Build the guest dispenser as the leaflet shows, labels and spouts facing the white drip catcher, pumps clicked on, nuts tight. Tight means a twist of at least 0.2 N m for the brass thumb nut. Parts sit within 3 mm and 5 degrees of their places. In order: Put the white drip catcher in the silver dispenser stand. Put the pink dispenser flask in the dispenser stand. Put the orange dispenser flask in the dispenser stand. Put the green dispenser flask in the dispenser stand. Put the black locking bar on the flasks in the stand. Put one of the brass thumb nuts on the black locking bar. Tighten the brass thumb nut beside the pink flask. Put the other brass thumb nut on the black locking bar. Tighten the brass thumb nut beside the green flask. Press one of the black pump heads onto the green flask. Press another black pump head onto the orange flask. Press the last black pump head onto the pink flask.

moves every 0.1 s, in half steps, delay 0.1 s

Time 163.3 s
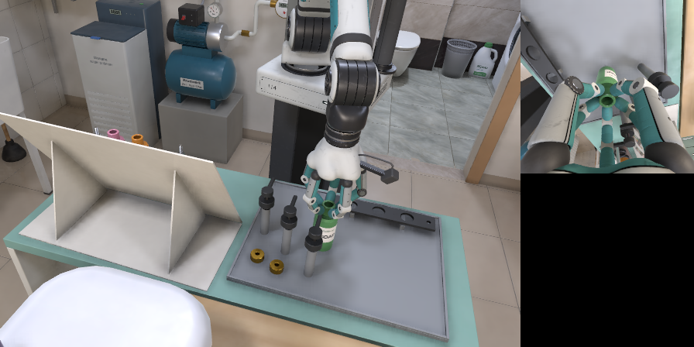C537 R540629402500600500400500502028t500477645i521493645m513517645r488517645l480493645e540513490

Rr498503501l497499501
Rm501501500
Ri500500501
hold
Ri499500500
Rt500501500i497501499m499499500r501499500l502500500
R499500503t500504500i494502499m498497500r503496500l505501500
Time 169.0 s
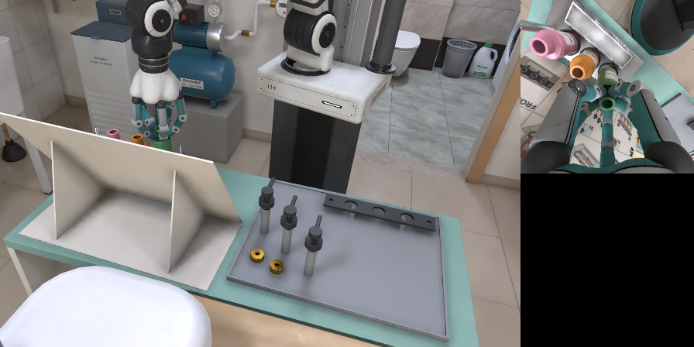C537 R451622450498600501584502446019t500483644i517495645m510515644r490515645l483494645e514507512

R501506502500500500500t500513493i478511485m490482488r511480486l522510485
Rt500511494i480510487m491484490r510482488l520509487
hold
hold
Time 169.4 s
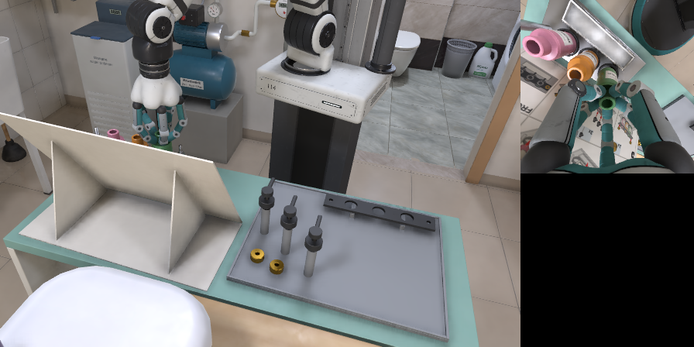C537 R452623450498600501584502446020t500483644i517495645m510515645r490515645l483495645e513507511

R501506502
R503516501497500499500t500511494i481510487m492484490r510483489l520508487
R503524501
R501524502
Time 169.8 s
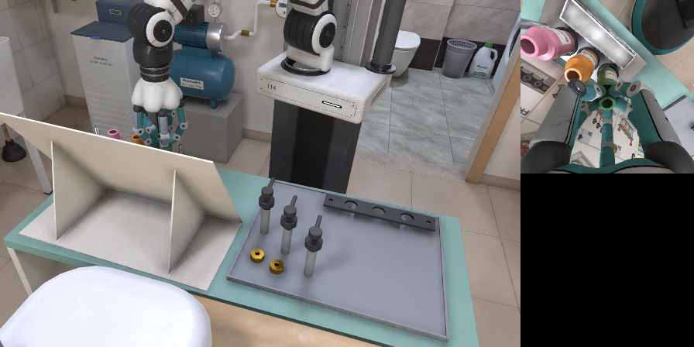C537 R452626449499600500584501446020t500483645i517495645m511515645r490515645l483495645e513508511

R501518502t500510495r510484489l519507488
R501508502
hold
Rt500512493i479510485m491483488r511482487l521508486
Rt500510495i482509489m493486491r509485490l518507489
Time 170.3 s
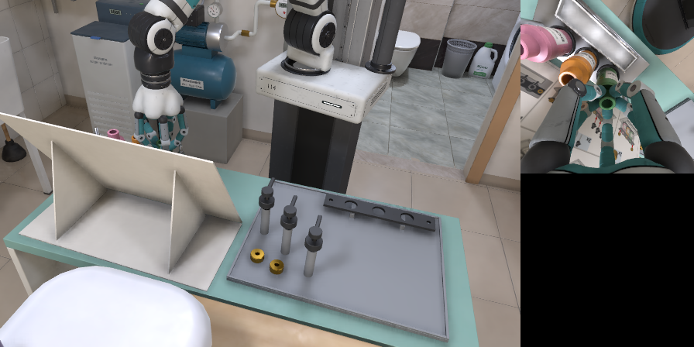C537 R452629449499600500584501446020t500482645i517495645m511515645r490515645l483495645e511509510

Rt500509495
Rt500510494i481509487m492485490r510484489l519507487
Rt500512493i479510485m490483488r511482487l521508485
Rt500510494i480509487m492484490r510484489l519508487
Rt500509495i482508488m493486491r509485490l518507489
Rt500507497i486507492m494489494r507488493l514505492
Rt500502499i495503498m498496498r502496498l505502498
R499498503t500500499i500501500m500501500r500501500l500500499
Rt500500499i501500500l500500499
Rt500500499m501500499r500500499l500500499
Rt500499500i501500500m501500500l500500499
Rt500497500i503499499m502502500r498502500l498499500
Rt500492501i508497500m505506501r495506501l493498501
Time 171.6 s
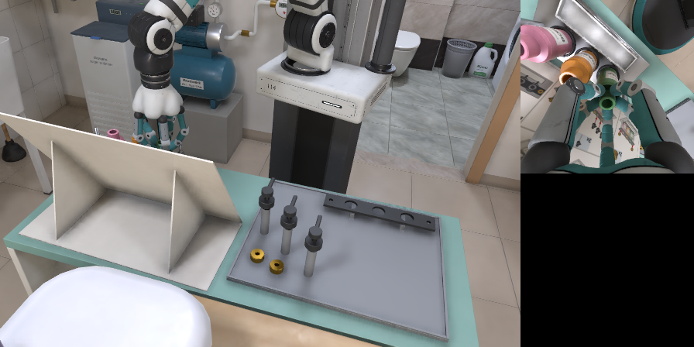C537 R452629449499600500584501446025t500480645i519494646m512517645r489517645l481494645e511509510

R501496502m505506501r495507501l492498501
R501480502t500495501m503504501r496505501l494498501
R501464502t500498501
R501458502t500498501i501499501m501501501
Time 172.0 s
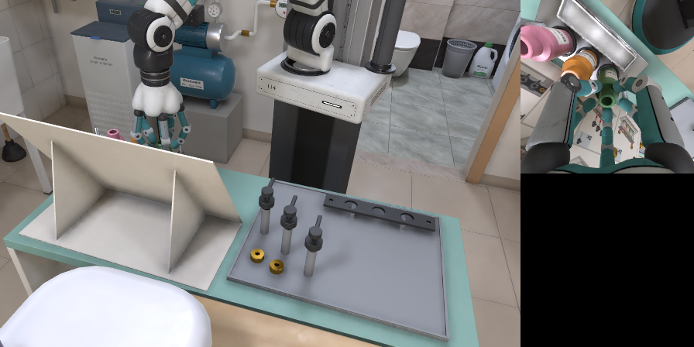C537 R452626449499600500584501446040t500473646i527492646m516522646r484523646l473492646e512508510

R501462502
R499478503
R499492503
hold
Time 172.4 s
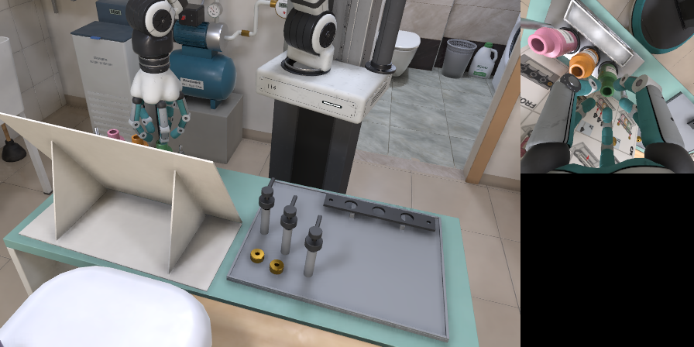C537 R452620449498600500584501446042t500471647i527491647m517523647r483523646l473491646e514507513

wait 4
R501498502
hold
hold
Rt500497501i504499501m502503501r498503501l495498502
Rt500482505i523492505m510514505r490514505l481494505
Rt500462505i547485503m523531505r477532505l443481500
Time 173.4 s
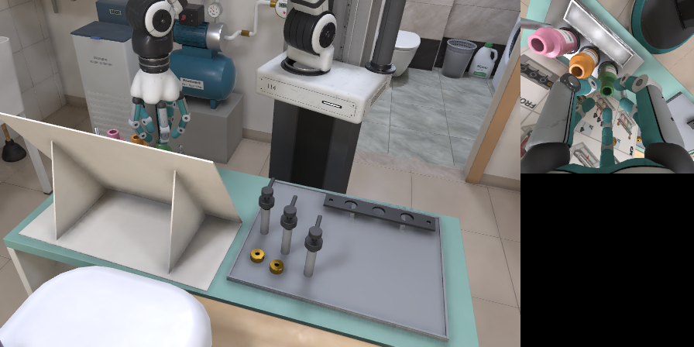C537 R452620449499600500584501446046t500469647i530490647m518525647r482525647l470490648e514507513

Rt500451500i566479490m530542499r470541500l426476485
Rt500458495i555482484m526536495r474535495l439480479
Ri540487480
Rl486495489
